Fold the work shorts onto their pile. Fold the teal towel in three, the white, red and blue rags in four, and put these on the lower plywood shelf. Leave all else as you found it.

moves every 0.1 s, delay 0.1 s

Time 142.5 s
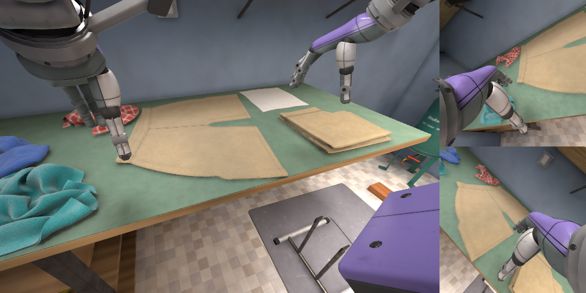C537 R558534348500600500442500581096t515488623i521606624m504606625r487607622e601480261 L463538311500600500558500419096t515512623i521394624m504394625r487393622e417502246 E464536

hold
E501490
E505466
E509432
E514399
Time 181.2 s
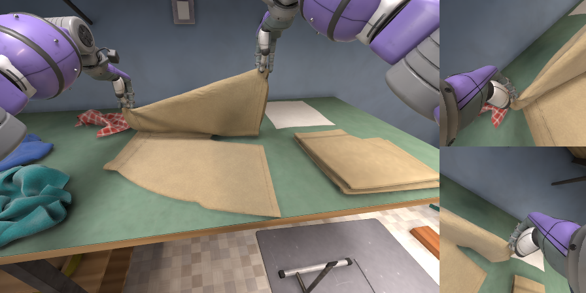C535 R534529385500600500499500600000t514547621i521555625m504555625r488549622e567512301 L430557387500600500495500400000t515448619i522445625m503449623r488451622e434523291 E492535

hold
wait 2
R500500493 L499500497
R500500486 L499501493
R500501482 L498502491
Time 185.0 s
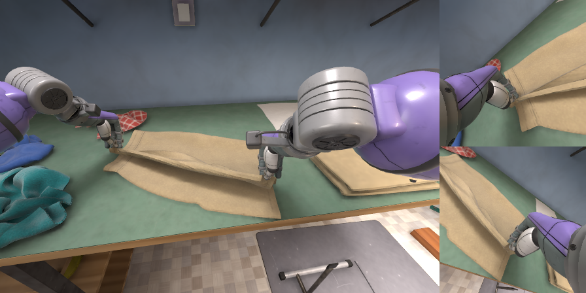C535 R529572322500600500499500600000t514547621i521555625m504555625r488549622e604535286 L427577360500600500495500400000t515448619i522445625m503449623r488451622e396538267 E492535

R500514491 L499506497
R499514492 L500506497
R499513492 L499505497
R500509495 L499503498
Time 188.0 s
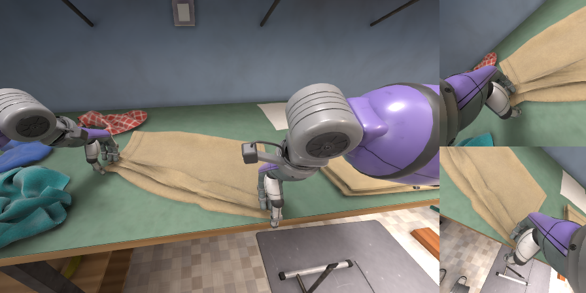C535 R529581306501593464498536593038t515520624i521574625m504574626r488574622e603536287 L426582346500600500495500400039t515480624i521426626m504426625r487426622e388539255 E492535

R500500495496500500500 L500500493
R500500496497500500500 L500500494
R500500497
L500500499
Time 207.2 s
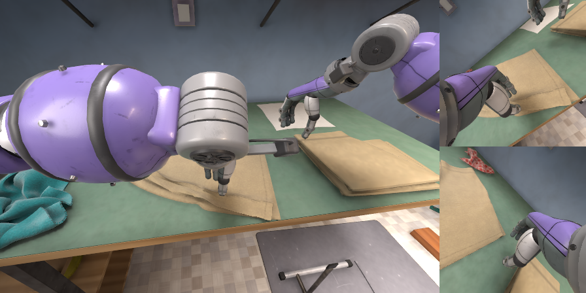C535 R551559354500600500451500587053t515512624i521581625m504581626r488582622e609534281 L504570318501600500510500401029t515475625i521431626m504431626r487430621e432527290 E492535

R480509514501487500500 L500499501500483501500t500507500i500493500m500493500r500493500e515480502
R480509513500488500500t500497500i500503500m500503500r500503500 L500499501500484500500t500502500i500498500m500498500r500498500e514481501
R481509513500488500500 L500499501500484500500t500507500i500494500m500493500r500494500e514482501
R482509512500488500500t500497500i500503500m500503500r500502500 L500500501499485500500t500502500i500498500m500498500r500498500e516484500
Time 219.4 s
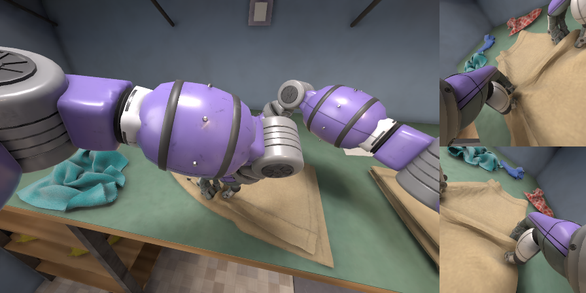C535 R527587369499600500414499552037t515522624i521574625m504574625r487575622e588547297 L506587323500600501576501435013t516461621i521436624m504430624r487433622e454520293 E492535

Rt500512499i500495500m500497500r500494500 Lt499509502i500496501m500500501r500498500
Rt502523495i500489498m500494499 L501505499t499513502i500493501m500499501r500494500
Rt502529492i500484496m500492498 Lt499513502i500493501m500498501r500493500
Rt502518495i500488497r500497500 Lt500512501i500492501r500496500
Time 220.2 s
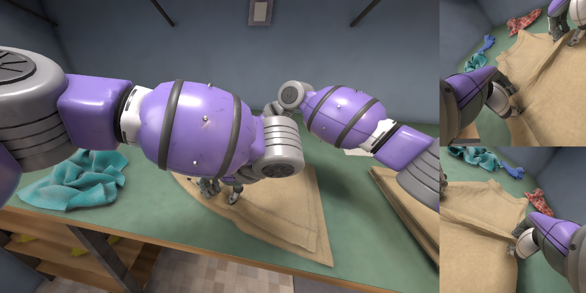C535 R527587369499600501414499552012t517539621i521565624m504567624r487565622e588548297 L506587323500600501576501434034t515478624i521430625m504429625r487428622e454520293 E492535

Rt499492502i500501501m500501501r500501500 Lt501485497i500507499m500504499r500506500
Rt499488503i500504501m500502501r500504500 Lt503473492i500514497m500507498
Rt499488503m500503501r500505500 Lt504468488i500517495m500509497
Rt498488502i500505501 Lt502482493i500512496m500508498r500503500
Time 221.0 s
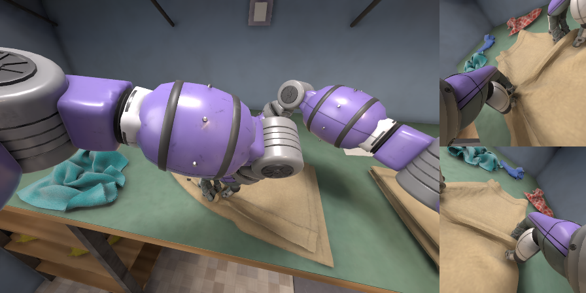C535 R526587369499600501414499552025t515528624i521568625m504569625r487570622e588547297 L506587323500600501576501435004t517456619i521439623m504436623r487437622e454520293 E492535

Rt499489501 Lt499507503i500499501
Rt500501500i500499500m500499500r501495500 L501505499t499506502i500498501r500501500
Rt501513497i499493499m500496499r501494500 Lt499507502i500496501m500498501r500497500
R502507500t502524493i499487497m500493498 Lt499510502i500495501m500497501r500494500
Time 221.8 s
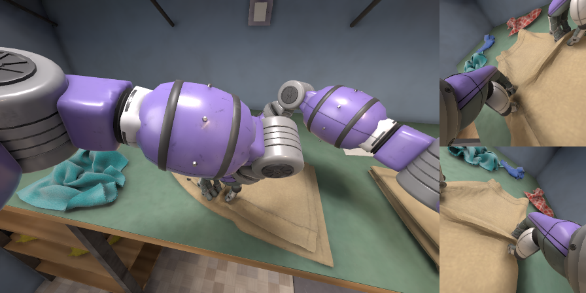C535 R527587369499600500414499552005t517542620i520562624m504562623r488563622e588548297 L506587323500600501576500435019t515469623i521437624m504435624r487433622e454520293 E492535

R501507501t500504499i500494499m500498500r500497500 Lt501493499i500499500m500501500r500505500
Rt499501500i500496499m500499500r500497499 Lt502484496i500505499m500503499
Rt499498501i500498500m500500501 Lt502478492i500509497m500505498
Rt500505499i500494499m500498500 Lt504472487i499515495m500508497
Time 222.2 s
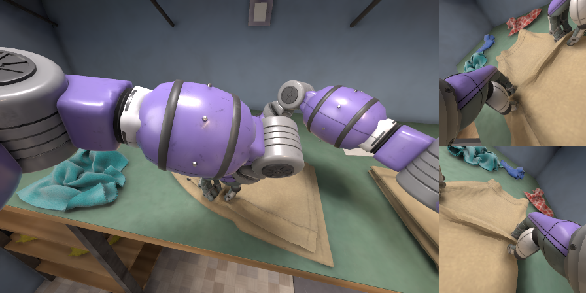C535 R527587369499600501414499552005t517541621i521561624m504562624r488561622e588548297 L506587323500600501576500435009t516461622i521438624m504436624r487438622e454520293 E492535

R501507500t501514495i500489497m500495499 Lt503476487i499516494m500509497r500501500
Rt502524488i500483494m500492497r500498500 Lt503477487i499517494
Rt503528484i499480492m500490496 Lt504476486i499518493m500508497r500502500
R501507500t503529484i499479491m500490496r500497500 Lt504476486i499519493m500509497
L501505499t504475486i499520493r500502500
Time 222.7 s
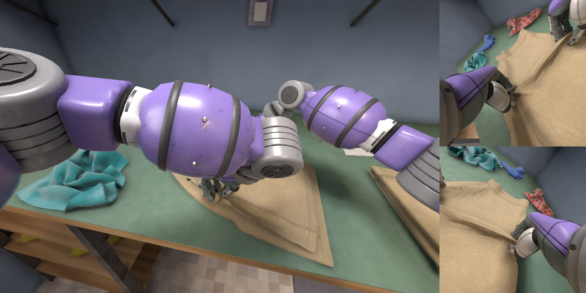C535 R527587369499600501414499552002t517543621i521561624m504560624r488559622e588547297 L506587323500600501576501435000t516454620i520439624m504439623r487440622e454520293 E492535

Rt503529484m501490496r500497500 Lm501509497
Rt502530483i497478491m501489496 L500506499t504474485i500521492m501510497r500502500
Rt502530483
Rr500498499 L500505499t505473484i500522491m501510496r500502500
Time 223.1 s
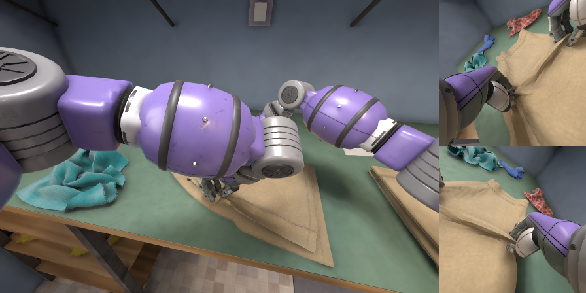C535 R527587369499600501414499552002t519542621i526559625m505560624r487558622e588547297 L506587324500600501576501435000t516454620i520439624m504440624r487442622e454520293 E492535

R501507499t501531482m500488495r500497499 Lm501510496
Rt501532482
hold
R501507499
Lm500511496
hold
Lt506472484
Lr500501500
hold
Li503523491
Lt505478488i503519493m501509496
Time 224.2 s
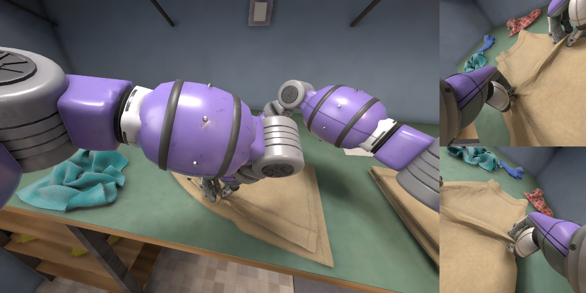C535 R527587369499600501414499552002t519542622i528559625m504559624r487557622e588547297 L506587324500600501575501434000t514454621i516439624m503440625r487444622e454520293 E492535

L499504498t504484493i504515496m501507498
L499503498t503486494i503513496m501506498
L500502499t501497499i502507498m500502499r500497500
L501499500499501500500t499511502i500498500m500497500r500492500
L500495500499502500500t499518503i501494500m500493500r500491500
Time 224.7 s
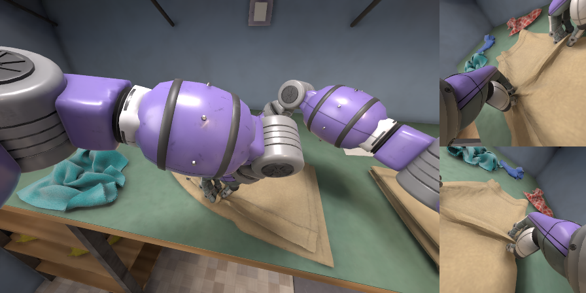C535 R527587369499600501414499552002t519542622i528559625m504559624r487557622e588547297 L506586323500600501575500434001t516456622i521440625m504440625r487443622e453520293 E492535

L500489500499503500500i500495501m500495501
L500482500499505500500t499513502i500492501m500493501r500493500
L500480500499506500500t500505500i500496500m500497500r500496500
L500481500499507500500t500506500i500494500m500494500r500494500
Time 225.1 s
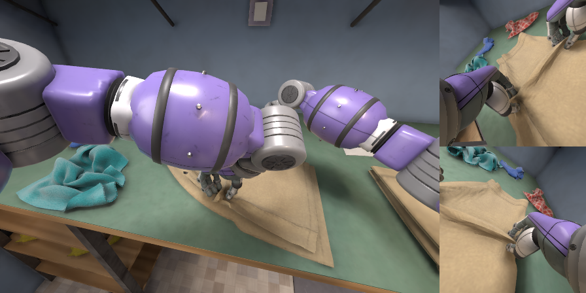C535 R527586369499600501414499552002t519542622i528559625m504559624r487557622e588547297 L506581323500600499571500430026t515474625i521433626m504433626r487433622e451516292 E492535

L500486500500509500500t500502500i500498500m500497500r500497500
L500494499500512500500t500503500i500497500m500496500r500496500
L500498499500515500500t500502500i500497500e486495497
L500499500500516499500t500502500i500498500
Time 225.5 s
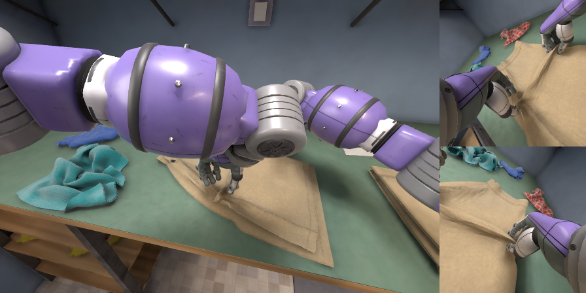C535 R527587369499600501414499552002t519542622i528559625m504559624r487557622e588547297 L505576322500600499562500422033t515477624i521429626m504429626r487428622e448514291 E492535

L500500500500516500500t500502500i500498500m500498500r500499500
Rr500497500 L500500499499517500500m500499500
L500500499500517500500t500502500m500499500r500499500
L500500499500517499500i500499500e484499496
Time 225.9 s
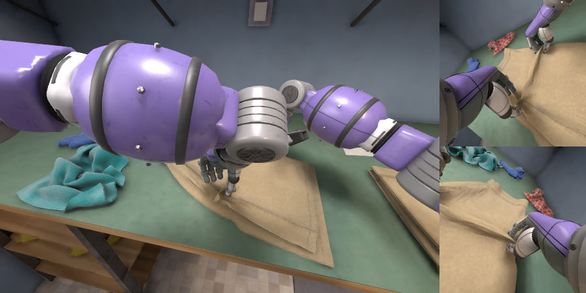C535 R527587369499600501414499552002t519542622i528559625m504559624r487557622e588547297 L505575322500600499541499409038t515479624i521427626m504426625r487427622e442513290 E492535

L500500499500517499500i500499500m500499500r500498500
L500500500500516500500
L501500500500516500500t500501500i500499500m500499500
L501500499500516500500m500499500
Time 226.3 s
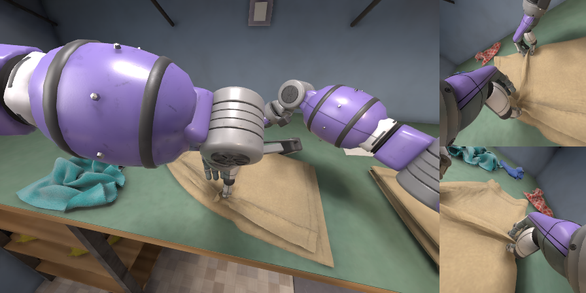C535 R527586369499600501414499552002t519542622i528558625m504559624r487556623e588547297 L506575321500600499514499401040t515481624i521426626m504426625r487425622e434513288 E492535

L500500499499515499500i500499500m500499500r500499500e487499495
L500501500499514499500t501501500
L501500500500514500500i500499500m500499500
L501501499500513500500
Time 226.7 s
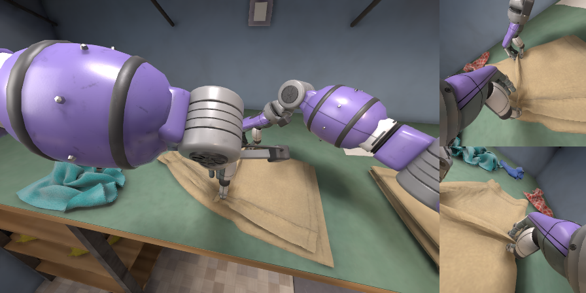C535 R527587369499600501414499552002t519542622i528558625m504559624r487556623e588547297 L506575321500600499492499400042t515482624i521425626m504425625r487424622e429514287 E492535

L500500499500512500500t500501500i500499500m500499500r500499500
L500500500500512500500
L501500500500512499500t500501500i500499500m500499500
L501500500500511499500t500501500
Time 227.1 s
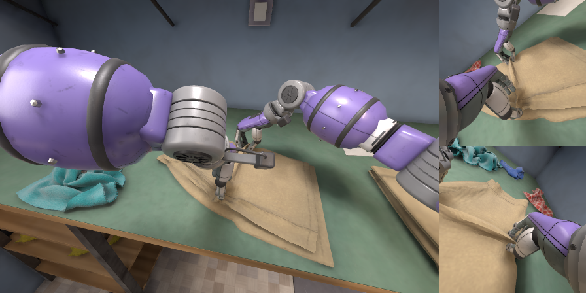C535 R527587369499600501414499552002t519542622i528558625m504559624r487556623e588547297 L506575321500600499473499404044t515482624i521424626m504424626r487423622e425515285 E492535

L500500500500510500500t500501500r500499500
L500501500500510500500
L500501500500507500500
L501501500499503500500
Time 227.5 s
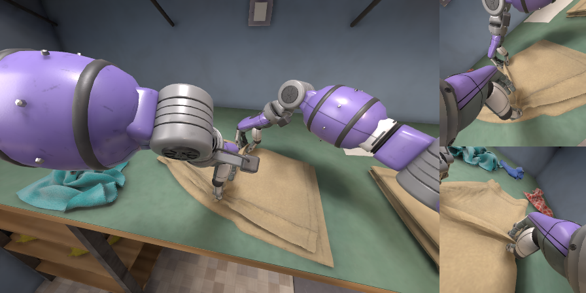C535 R527587369499600501414499552002t519542622i528558625m504559624r487556623e588547297 L506575320500600499461499408045t515483624i521423626m504423626r487422622e422516285 E492535

L501500500499501500500
hold
hold
L499507501
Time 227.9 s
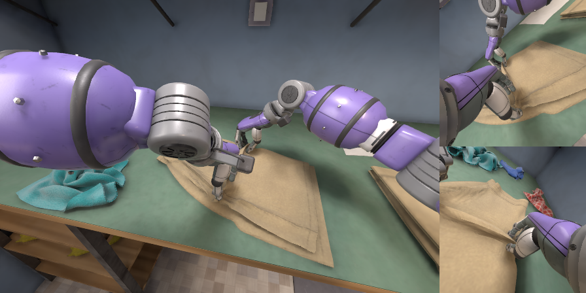C535 R527587369499600501414499552002t519542622i528558625m504559624r487556623e588547297 L506575320500600499458499409045t515483624i521423626m504423626r487422622e422517284 E492535

L499514502501500500500e499505501
L499516503e500506502
L499515503e500507502
L499516503
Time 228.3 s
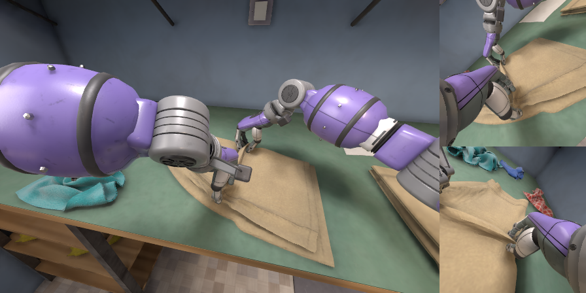C535 R527586369499600501414499552002t519542622i528559625m504559624r487556623e588547297 L506579321500600499458499409045t515483624i521423626m504423626r487422622e422518285 E492535

L499516502501500500500
L499509502
hold
hold
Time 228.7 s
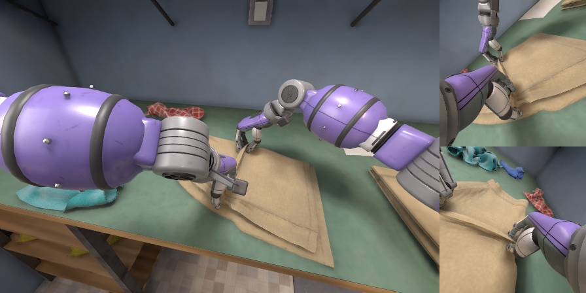C535 R527586369499600501414499552002t520542622i528558625m504559624r487556623e588547297 L505585322500600501458501409045t515483624i521423626m504423626r487422622e421522286 E492535

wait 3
L500502501
L501504501m500500499
L501504500
L500504500
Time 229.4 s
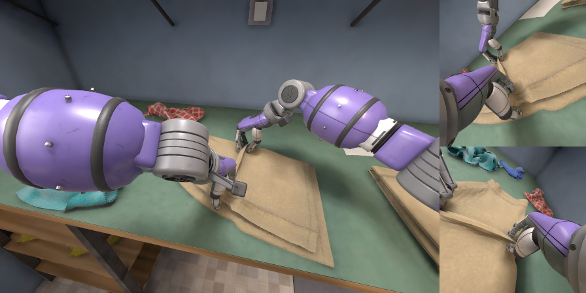C535 R527586369499600501414499552002t520542622i528558625m504559624r487556623e588547297 L505586322500600501458501409045t515483624i521423626m504423625r487422622e422522286 E492535

L500504500
hold
L500504500499500500500i500499500m500499501
hold
hold
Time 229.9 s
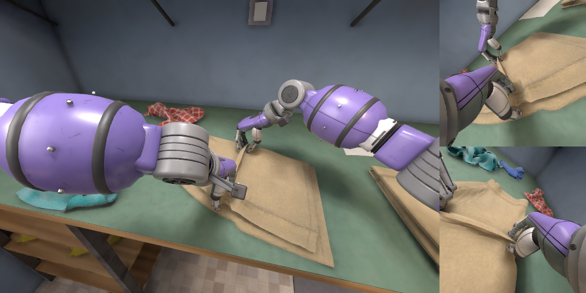C535 R527586369499600501414499552002t520542622i528558625m504559624r487556623e588547297 L505586322500600501458501409045t515483624i521423625m504423625r487422622e421523286 E492535

Lt500498500i500502500m500502501r501502500
L501504501t500491499i500505500m500502500r501506500
L501504502t501480496i500511498m500505499
L501504502t503467490i500519496m501509498r500505500
L501504502t504465486i499523494m501512497r500504500
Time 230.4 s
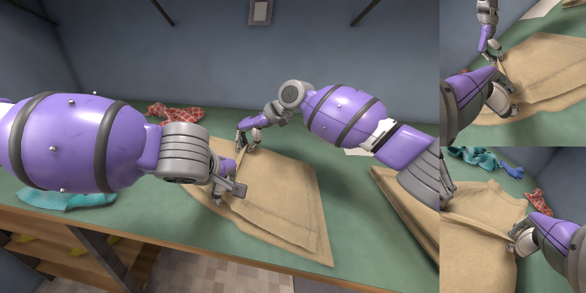C535 R527586369499600501414499552002t520542622i528558625m504559624r487556623e588547297 L506586322500600501458501409019t516464621i521432624m504428624r488428622e422523286 E492535

L501504502t502478491m500511498r500505500
Lt500493498i500511497m500508499r500507500
L501504501t500500501i500509498m500505500r500506500
L501504502t499502502i500507499r500506500
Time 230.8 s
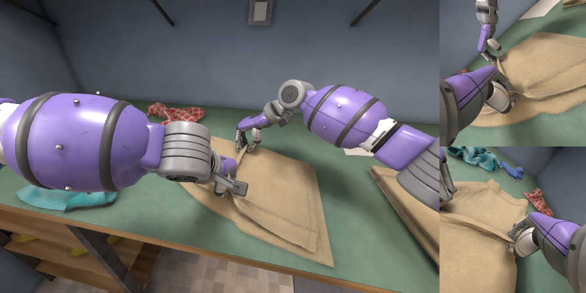C535 R527586369499600501414499552002t520542622i528558625m504559624r487556623e588547297 L506587323500600501458501409001t517453617i521438623m504436624r488435622e422523286 E492535

L501504502t499504503i500505499m500502500
L501504502t500502502i500505499m500502500r500503500
L501505503t501497500i500506499m500503500r500503500
L501504503t501492497i500507498m500504499
